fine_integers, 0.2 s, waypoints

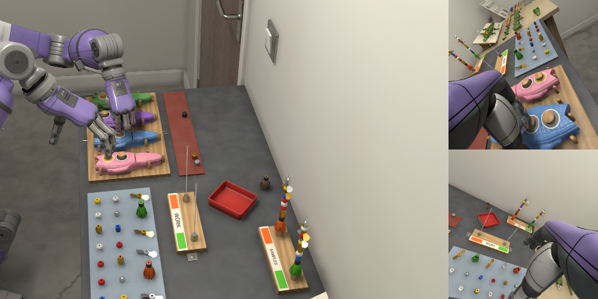R 519 -255 302, 0 0 -100, 100 0 0, 96, tips 15 -12 123, 21 106 124, 4 106 125, -13 107 122. L 511 89 66, 1 -1 -100, -50 86 -2, 0, tips 21 -44 80, 18 -43 123, 6 -44 74, -10 -40 66. Base. Camera 828 -1164 1088, -2 76 -65, 100 7 6
51907,-25520,30211,22210,22203,28,9600,1494,-1205,12306,2111,10565,12424,395,10632,12532,-1255,10668,12163,51130,8947,6566,-8191,30265,-257,0,2137,-4379,8048,1798,-4330,12292,633,-4357,7448,-996,-3997,6589,0,0,0

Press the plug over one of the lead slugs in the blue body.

52069,-25453,30198,22213,22206,8,9600,1492,-1200,12307,2112,10562,12425,393,10631,12533,-1256,10666,12164,50132,9056,7462,-8189,30334,-27,0,2156,-4465,8082,1592,-5064,12505,653,-4344,7457,-998,-3997,6580,2,28,5
